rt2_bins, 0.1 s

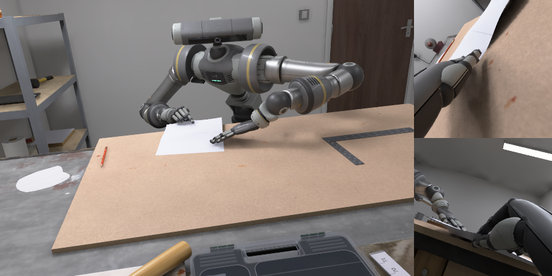R 506 44 23, 18 89 -42, 40 32 86, 0, tips 13 36 106, 14 46 106, 5 37 55, -8 33 49, -18 33 45. L 567 291 -14, 17 -12 -98, -43 88 -19, 25, tips 46 -88 62, 23 -121 81, 4 -129 85, -15 -122 82, -34 -105 70. Camera 1432 867 444, -72 -59 -37, -61 79 -7

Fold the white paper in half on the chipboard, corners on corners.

0 129 130 133 124 133 128 255 128 128 128 128 128 128 128 128 128 128 128 128 128 128 128 128 128 128 128 128 128 224 128 128 128 128 128 128 128 128 128 128 128 128 128 128 128
